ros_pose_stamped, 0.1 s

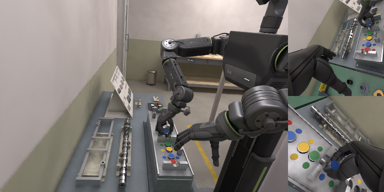R 422 2 992, -24 3 -97, 96 -12 -24, 22, tips 13 20 105, 20 55 105, 6 56 105, -8 35 50, -18 34 45. L 453 314 1151, 0 0 -100, -67 74 0, 81, tips 13 10 103, 18 -89 104, 3 -90 105, -11 -90 102, -24 -88 86. Base. Camera 679 625 1454, -19 -90 -40, -98 18 8
right_pose: {position: {x: 0.4217, y: 0.0020, z: 0.9922}, orientation: {x: -0.744, y: -0.657, z: 0.079, w: 0.090}}
right_gripper: {position: 0.0224}
right_thumb: {thumb_x: 0.0129, thumb_y: 0.0203, thumb_z: 0.1048}
right_index: {index_x: 0.0202, index_y: 0.0545, index_z: 0.1053}
right_middle: {middle_x: 0.0057, middle_y: 0.0560, middle_z: 0.1053}
right_ring: {ring_x: -0.0084, ring_y: 0.0350, ring_z: 0.0495}
right_little: {little_x: -0.0182, little_y: 0.0339, little_z: 0.0452}
left_pose: {position: {x: 0.4526, y: 0.3139, z: 1.1514}, orientation: {x: -0.359, y: 0.933, z: 0.000, w: 0.001}}
left_gripper: {position: 0.0806}
left_thumb: {thumb_x: 0.0127, thumb_y: 0.0103, thumb_z: 0.1033}
left_index: {index_x: 0.0177, index_y: -0.0890, index_z: 0.1043}
left_middle: {middle_x: 0.0033, middle_y: -0.0895, middle_z: 0.1052}
left_ring: {ring_x: -0.0105, ring_y: -0.0901, ring_z: 0.1021}
left_little: {little_x: -0.0237, little_y: -0.0879, little_z: 0.0857}
base: {forward: 0.0000, left: 0.0000, turn_left: 0.000}

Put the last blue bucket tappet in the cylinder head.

right_pose: {position: {x: 0.4220, y: 0.0025, z: 0.9876}, orientation: {x: -0.747, y: -0.654, z: 0.080, w: 0.090}}
right_gripper: {position: 0.0077}
right_thumb: {thumb_x: 0.0130, thumb_y: 0.0265, thumb_z: 0.1036}
right_index: {index_x: 0.0191, index_y: 0.0519, index_z: 0.1050}
right_middle: {middle_x: 0.0056, middle_y: 0.0528, middle_z: 0.1042}
right_ring: {ring_x: -0.0082, ring_y: 0.0349, ring_z: 0.0500}
right_little: {little_x: -0.0177, little_y: 0.0340, little_z: 0.0459}
left_pose: {position: {x: 0.4526, y: 0.3138, z: 1.1514}, orientation: {x: -0.359, y: 0.933, z: 0.001, w: 0.001}}
base: {forward: -0.0001, left: 0.0001, turn_left: 0.000}
